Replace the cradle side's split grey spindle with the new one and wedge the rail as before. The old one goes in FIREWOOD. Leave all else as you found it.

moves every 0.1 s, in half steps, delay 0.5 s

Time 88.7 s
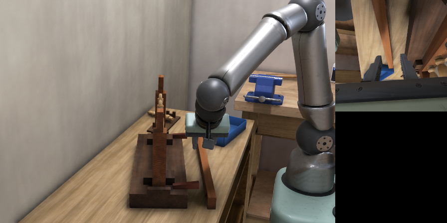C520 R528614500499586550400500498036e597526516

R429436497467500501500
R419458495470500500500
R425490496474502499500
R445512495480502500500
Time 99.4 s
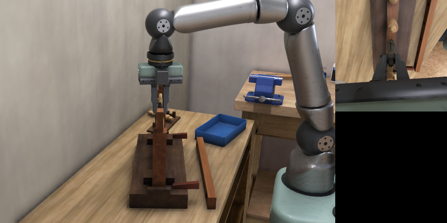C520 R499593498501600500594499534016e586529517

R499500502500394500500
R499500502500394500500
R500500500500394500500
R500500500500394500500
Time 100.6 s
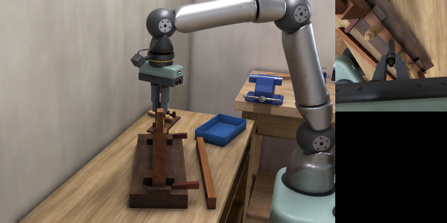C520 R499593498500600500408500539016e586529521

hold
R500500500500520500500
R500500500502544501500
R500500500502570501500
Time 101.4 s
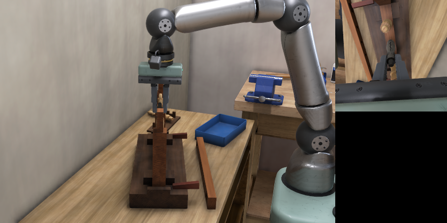C520 R499593498500600500401500514016e586529522

R500500500500606500500
R500500500500606500500
R500500500500606500500
R500500500500606500500
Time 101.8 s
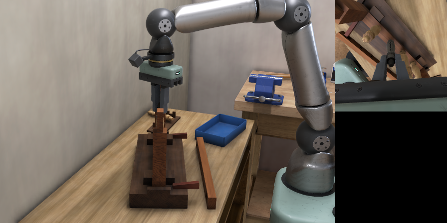C520 R499593498500600501436499577016e586529520

R500500500500604500500
R500500500500604500500
R500500500500606500500
R500500500502606501500
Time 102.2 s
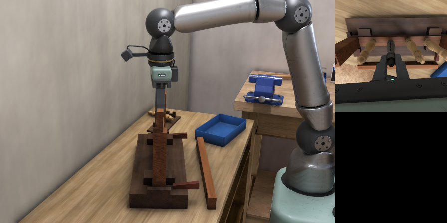C520 R499593498501600500511499599016e586529519

R500500500502604501500
R500500500499600502500
R500500500499592502500
R498500499500574500500
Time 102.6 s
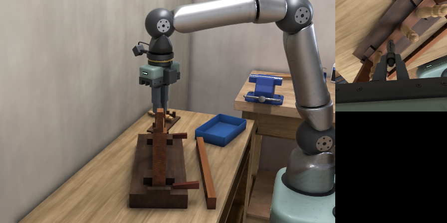C520 R499593498501600500579499561016e586529518

R498500499500552500500
R500500500500528500500
hold
hold
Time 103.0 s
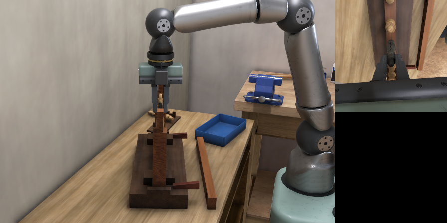C520 R499593498501600500600499491016e587529516

R500500500502480501500
R500500500500458500500
R500500500500432500500
R500500500500410500500
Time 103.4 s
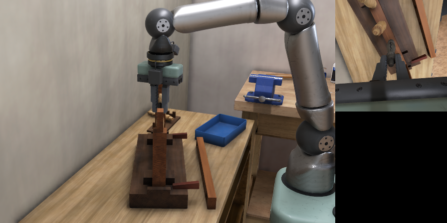C520 R499593498501600499594499467016e587529516

R500500500500398500500
R500500500500394500500
R500500500500394500500
R500500500500394500500
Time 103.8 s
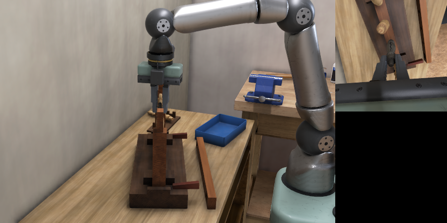C520 R499593498501600500600499497016e587529516

R500500500498394499500
R500500500498394499500
R500500500500394500500
R500500500500394500500
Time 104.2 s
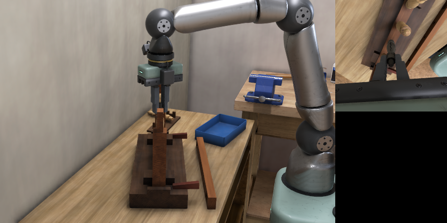C520 R499593498500600500573499568016e586529518

R499500502500394500500
R499500502500394500500
R500500500500394500500
R500500500500396500500
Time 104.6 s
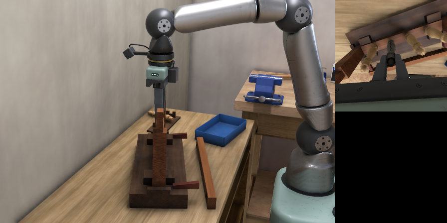C520 R499593498500600500502500600016e586529519

R500500500500400500500
R500500500500408500500
R500500500500428500500
R500500500500448500500
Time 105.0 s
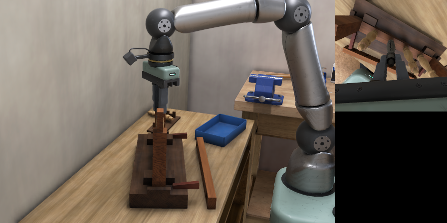C520 R499593498500600500429500571016e586529521

R500498500500472500500
hold
hold
R500496500500524500500
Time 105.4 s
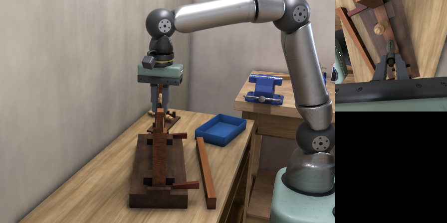C520 R499593498500600500401500511016e585529522

R500494500502546501500
R500492500502558501500
R500492500500560500500
R500488500500552500500
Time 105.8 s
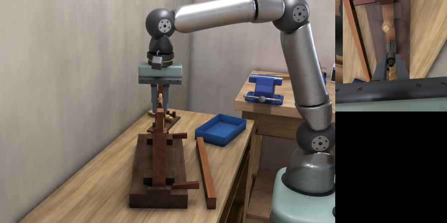C520 R499593498500600500400500499016e585529522

R500486500500540500500
R500492500500522500500
R500498500
hold
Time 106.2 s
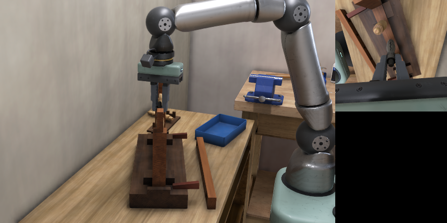C520 R499592498500600501408500538016e586529521

hold
R522496519505500498500
R546494540509500495500
R563494561512500492500
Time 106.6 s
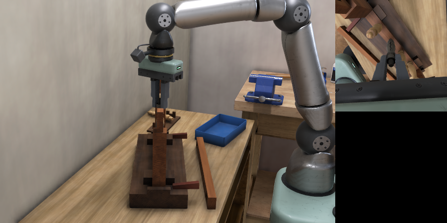C520 R499590498500600501416500555016e586529521

R571502577516500488500
R573510587519500487500
R568516589518498488500
R564520592518498488500
R564520592519500487500
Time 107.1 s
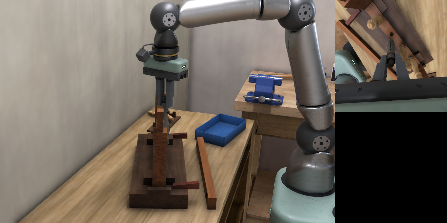C520 R505589504502600505416499555016e593527521

R562522593519500487500
R559522594518498488500
R557522593518500488500
R557524593518500488500
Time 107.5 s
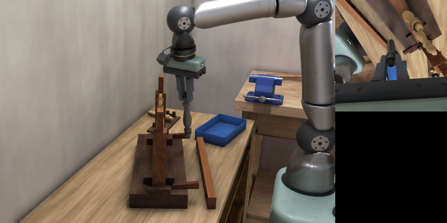C520 R521592523511598518416499554016e605524522

R556524597518498488500
R554522596518498488500
R551522597520500489500
R548520595518500488500
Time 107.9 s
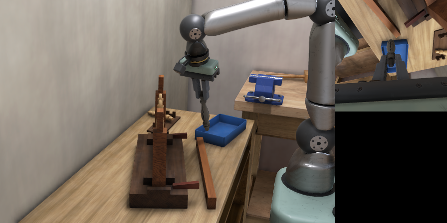C520 R534597543520593531416500554016e612524522

R537516580515500491500
R526512560512500492500
R514506532
hold
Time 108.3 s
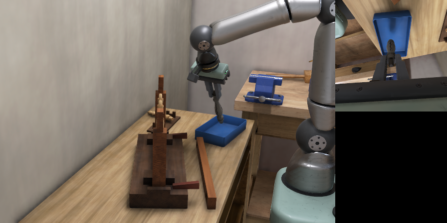C520 R546602564527586544415500553016e615524522

hold
hold
R500518500500500500507
R499538502
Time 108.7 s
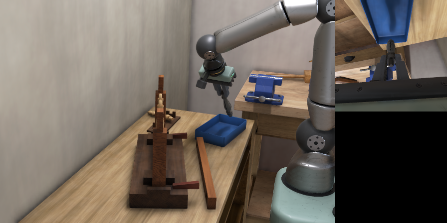C520 R554606580533579552415500553016e613524523

R498544504
R497540501
R494536493499498502500
R489536484
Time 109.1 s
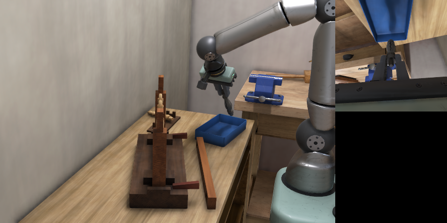C520 R554607580533579552415500553016e613524523

R485542474497500503500
R481550468494500504500
R481554468491500505500
R482556472491500505500
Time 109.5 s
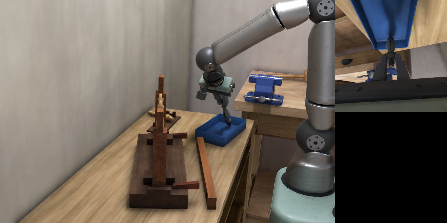C520 R553616580532579552415500553016e608524525

R484556478494500504500
R488554482497500503500
R494544489497500503500
R496534494495500502500
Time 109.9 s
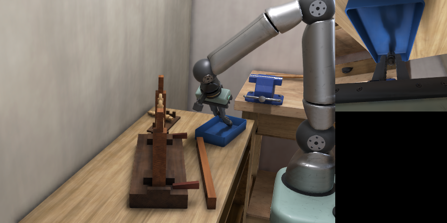C520 R550627574530582549415500553016e602525527

R497518497
R499506497499500502517
hold
hold
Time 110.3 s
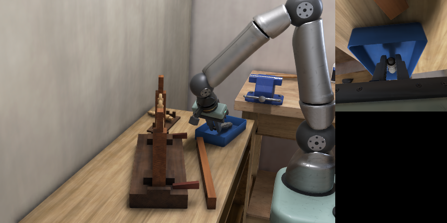C520 R547638570529584546415500553016e594527529

hold
hold
hold
hold
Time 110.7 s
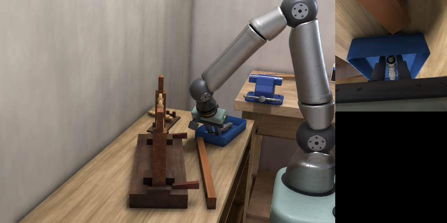C520 R547641569528585545415500553033e593527529

hold
R495482491
R488466484
R483454479501504503500
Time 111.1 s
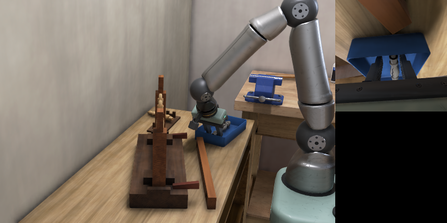C520 R547640569528585545415500553033e593527529

R477452483499512508500
R471462500498528519500
R469478521499542528509
R467488531497550531500
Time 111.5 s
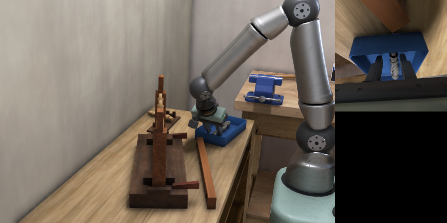C520 R546637568528585545415499553033e595526528

R466492533498550534500
R465494535498550534500
R465494535498550534500
R463498534498548534500
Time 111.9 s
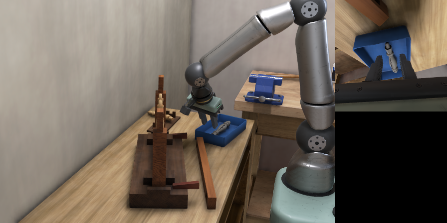C520 R540629568524589539428489568033e598526528

R463498534497548536500
R462498536497550536500
R462500536498550534500
R462502538498548534500
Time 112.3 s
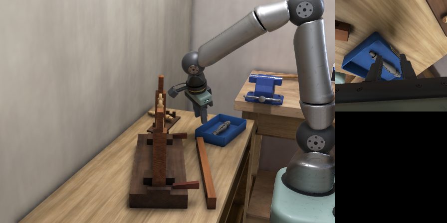C520 R532627575514594530464477590042e597526530

R462502536498548534500
R464502537498550534500
R463502538498550534500
R463504538498548534500
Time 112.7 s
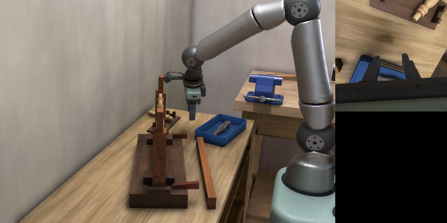C520 R524627583499597526507475596042e595527532

R464504537498548534500
R468504534498542530500
R474504528500534524500
R485502515500520515500
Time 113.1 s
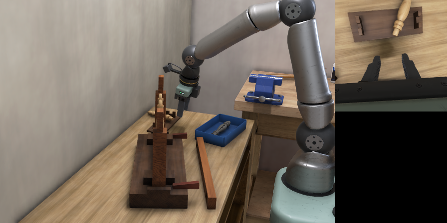C520 R516627591484595527547483586042e592528535

hold
hold
hold
R495516507
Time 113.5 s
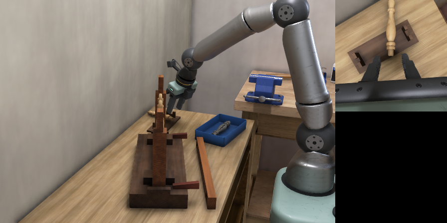C520 R509628599473591533575498567042e589529536

R490530513
R489536515
R491530511
R491528511
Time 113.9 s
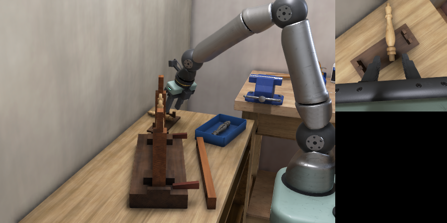C520 R508628599472590533576500565042e589529536

R491524509
R496514505500502500500
R499506502
hold
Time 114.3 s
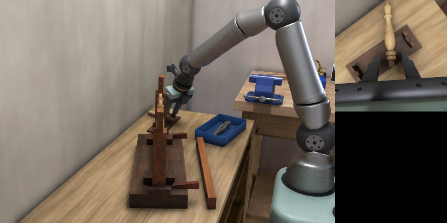C520 R506635602472590533576500565042e583531539

hold
R500498500500500500460
R500498500500500500460
R500500500500500500460
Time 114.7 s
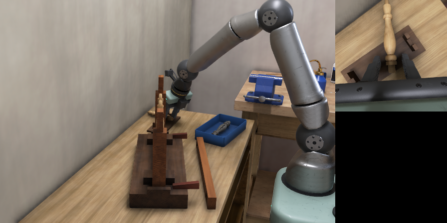C520 R505639603472590533577500564042e580533540

hold
hold
hold
R503482499
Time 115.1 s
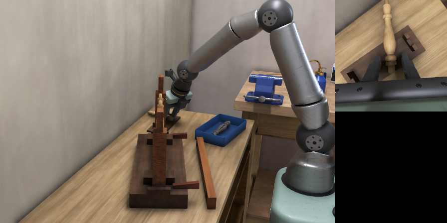C520 R505638603472590534577500564021e580533540

R508462497
R513448495500504500500
R521448492502512501500
R540462485504532500500
R559480476504552500500
R561496466506560501500
